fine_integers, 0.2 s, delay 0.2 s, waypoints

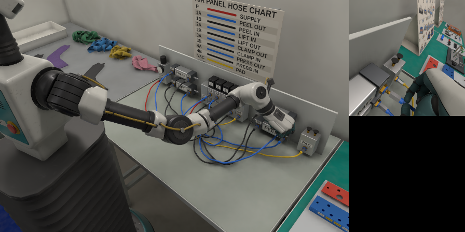R 483 -700 108, 23 -4 -97, -13 -99 1, 0, tips 18 34 107, 19 50 108, 7 45 62, -11 43 56, -22 42 51. Base. Camera -373 -759 854, 66 41 -63, 48 -87 -7
48283,-70027,10833,30873,-2038,3720,0,1754,3431,10691,1944,4957,10812,688,4546,6205,-1055,4332,5575,-2183,4210,5098,0,0,0

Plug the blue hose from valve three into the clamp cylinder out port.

49848,-70353,11033,30984,-2055,3693,43,2052,5525,9297,2433,3003,9113,687,4558,6214,-1000,4326,5557,-2124,4215,5105,-9,2,-7
